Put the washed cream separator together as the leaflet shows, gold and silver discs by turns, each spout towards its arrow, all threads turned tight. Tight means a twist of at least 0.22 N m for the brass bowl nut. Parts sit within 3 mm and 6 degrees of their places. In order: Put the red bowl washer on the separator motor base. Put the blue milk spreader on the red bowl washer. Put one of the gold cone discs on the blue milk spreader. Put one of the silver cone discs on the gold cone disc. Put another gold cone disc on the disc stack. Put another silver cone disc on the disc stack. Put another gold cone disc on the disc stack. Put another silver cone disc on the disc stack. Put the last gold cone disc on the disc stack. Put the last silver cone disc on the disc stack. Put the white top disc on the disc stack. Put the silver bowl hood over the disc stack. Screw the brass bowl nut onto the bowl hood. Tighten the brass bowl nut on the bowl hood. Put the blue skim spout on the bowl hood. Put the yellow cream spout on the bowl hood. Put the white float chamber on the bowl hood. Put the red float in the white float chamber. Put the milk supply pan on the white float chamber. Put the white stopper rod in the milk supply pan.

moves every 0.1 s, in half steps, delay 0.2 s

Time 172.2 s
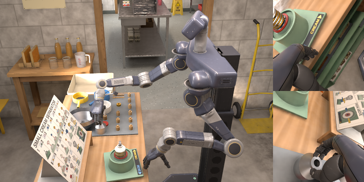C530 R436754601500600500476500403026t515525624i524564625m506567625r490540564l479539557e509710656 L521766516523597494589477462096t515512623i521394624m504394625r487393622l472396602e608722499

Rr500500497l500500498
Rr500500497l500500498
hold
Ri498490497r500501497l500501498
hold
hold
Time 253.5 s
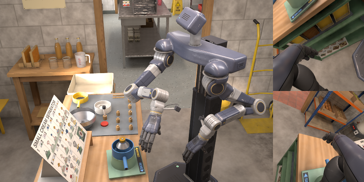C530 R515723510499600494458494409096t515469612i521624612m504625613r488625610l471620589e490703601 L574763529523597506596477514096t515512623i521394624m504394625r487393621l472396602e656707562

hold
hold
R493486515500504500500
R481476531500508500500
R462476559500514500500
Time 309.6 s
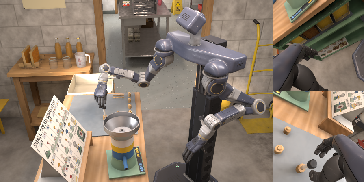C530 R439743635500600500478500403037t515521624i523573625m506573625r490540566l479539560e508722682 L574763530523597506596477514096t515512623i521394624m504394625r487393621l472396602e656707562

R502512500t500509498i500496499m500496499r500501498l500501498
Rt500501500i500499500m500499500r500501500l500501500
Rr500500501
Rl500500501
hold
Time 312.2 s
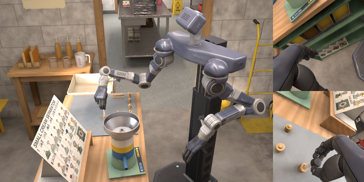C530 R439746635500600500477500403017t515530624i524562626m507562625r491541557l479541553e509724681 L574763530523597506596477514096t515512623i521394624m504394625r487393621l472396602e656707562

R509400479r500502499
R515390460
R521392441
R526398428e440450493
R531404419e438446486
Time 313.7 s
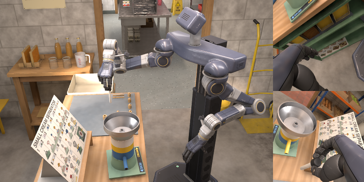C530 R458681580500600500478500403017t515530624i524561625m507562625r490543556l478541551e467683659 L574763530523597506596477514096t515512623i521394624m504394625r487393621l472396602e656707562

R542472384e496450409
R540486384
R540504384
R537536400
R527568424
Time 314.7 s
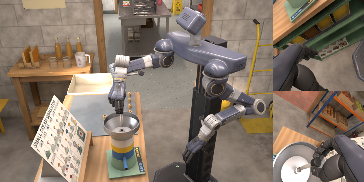C530 R475687529500600501478501403017t515530624i524561625m507562625r490543556l478541551e468674621 L574763529523597506596477514096t515512623i521394624m504394625r487393621l472396602e656707562

hold
hold
hold
hold
R499500504
R499500504
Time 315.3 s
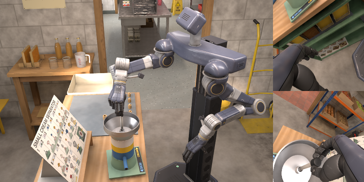C530 R475689530500600500478500403017t516530624i524561625m507562625r490543556l478541551e468676622 L574763530523597506596477514096t515512623i521394624m504394625r487393621l472396602e656707562

hold
hold
R501500506
R502502509498500500500
R503510507
R501516504
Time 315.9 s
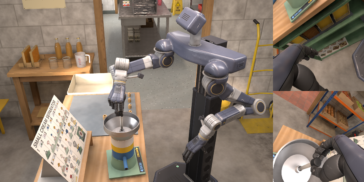C530 R475690530500600500478500403017t516530624i524561625m507562625r490543556l478541551e468677623 L574763530523597506596477514096t515512623i521394624m504394625r487393621l472396602e656707562

R502520502
R502520500
R502518500
R502514502
R501508504
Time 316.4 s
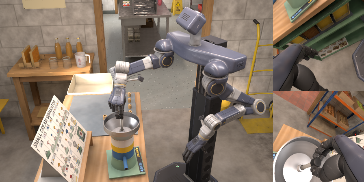C530 R475695531500600499478499403017t516530624i524561625m507562625r490543556l478541551e468680624 L574763530523597506596477514096t515512623i521394624m504394625r487393621l472396602e656707562

hold
hold
hold
Rt501506499i499497499m500497499
Rt499500500i500499500m500499500
Rt500499500i500501500m500502500
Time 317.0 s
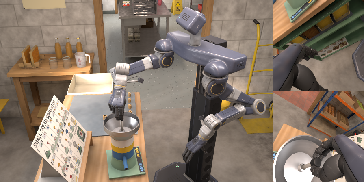C530 R475696531500600499478499403017t516530624i524562625m507562625r490543556l478541551e468682625 L574763530523597506596477514096t515512623i521394624m504394625r487393621l472396602e656707562

Rt500498500i500503500m500503500
Rt500497500i500504500m500504500
Rt500493500i500509500m500508500r500499502l500499501
Rt500485500i500516500m500515500r500496503l501498505
Rt500484500i500517500m500517500r500499505l501498505
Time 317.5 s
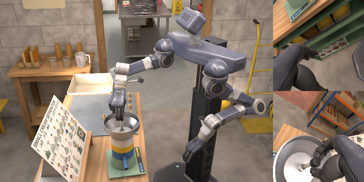C530 R475696531500600499478499403027t516525625i524567626m507567625r490543556l478541551e468682625 L574763530523597506596477514096t515512623i521394624m504394625r487393621l472396602e656707562

Rr500499503l501498504
Rr500501505l500500504
hold
Rl500500502
Rr500500502l500500501
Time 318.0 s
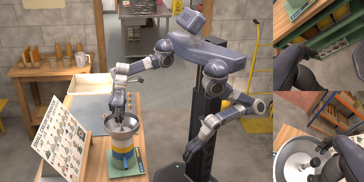C530 R475696531500600499478499403060t516509625i524584626m507584625r490541563l479539558e468682625 L574763530523597506596477514096t515512623i521394624m504394625r487393621l472396602e656707562

hold
R502488502r500499501
R502470502r500499501
R502454519
R501444549e487470530
R502448582e486484554
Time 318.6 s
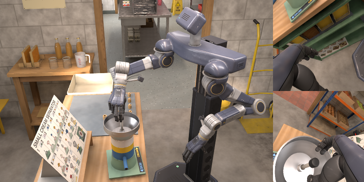C530 R475694531500600499477499403060t516509625i524584626m507584625r490540566l478539559e468680624 L574763530523597506596477514096t515512623i521394624m504394625r487393621l472396602e656707562

R501464607e488502571
R500482617e491516584
R501494621e499524588
R502500617e507530588
R502504609e514530585
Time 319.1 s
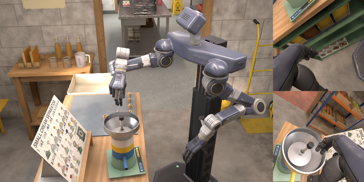C530 R475683553500600499477499403060t516509625i524584626m507584625r490540566l478539559e465678640 L574763530523597506596477514096t515512623i521394624m504394625r487393621l472396602e656707562

R502506593
R503506568
R503504540
hold
R502500502
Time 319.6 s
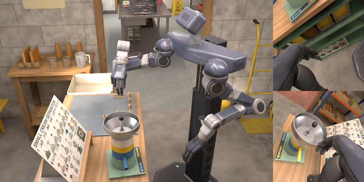C530 R475684579500600499477498403060t516509625i524584626m507584625r490540566l478539559e468686660 L574763530523597506596477514096t515512623i521394624m504394625r487393621l472396602e656707562

hold
hold
hold
hold
hold
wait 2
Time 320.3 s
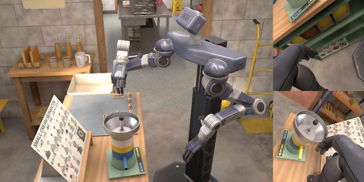C530 R475684581500600499477499403060t516509625i524584626m507584625r490540566l478539559e469686661 L574763530523597506596477514096t515512623i521394624m504394625r487393621l472396602e656707562

R504498501
hold
hold
hold
hold
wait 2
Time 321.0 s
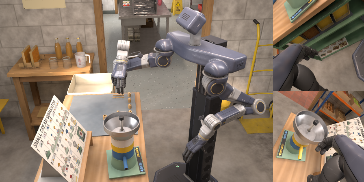C530 R475684581500600499477499403060t516509625i524584626m507584625r490540566l478539559e469686661 L574763530523597506596477514096t515512623i521394624m504394625r487393621l472396602e656707562

hold
hold
hold
hold
hold
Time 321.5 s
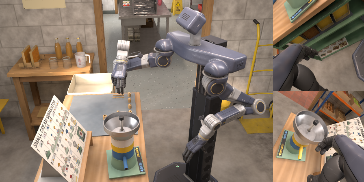C530 R475684581500600499477499403060t516509625i524584626m507584625r490540566l478539559e469686661 L574763530523597506596477514096t515512623i521394624m504394625r487393621l472396602e656707562

done
